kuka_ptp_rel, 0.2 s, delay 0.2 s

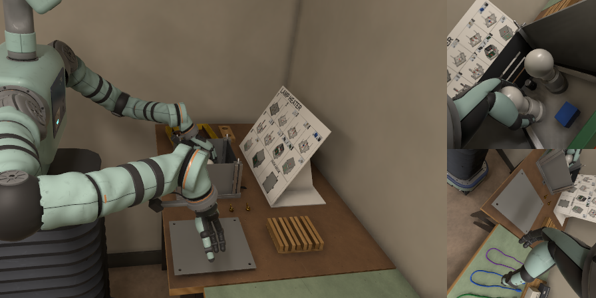R joints 35 91 -35 115 99 -75 -18, 433 -415 162, 19 -56 -81, 40 79 -45, 66, tips 13 0 104, 20 79 106, 6 79 105. L joints 37 37 -40 106 52 -91 72, 503 138 47, 0 0 -100, -99 16 0, 27, tips 13 -18 104, 21 -59 105, 5 -57 104. Torso joints 302. Base. Camera 287 -994 708, 22 86 -46, 98 -20 8

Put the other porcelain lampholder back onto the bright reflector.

R: PTP_REL {A1 -0.07, A2 0.06, A3 0.03, A4 0.01, A5 0.01, A6 0.09, A7 -0.06}
R: GRIP(65.8)
L: PTP_REL {A1 0.08, A2 -0.01, A3 0.05, A4 0.15, A5 0.15, A6 -0.29, A7 0.15}
L: GRIP(33.1)
L: SET_thumb({thumb_x 0.2, thumb_y 2.4, thumb_z 0.1})
L: SET_index({index_x 0.4, index_y -2.4, index_z 0.0})
L: SET_middle({middle_x -0.3, middle_y -0.9, middle_z 0.0})
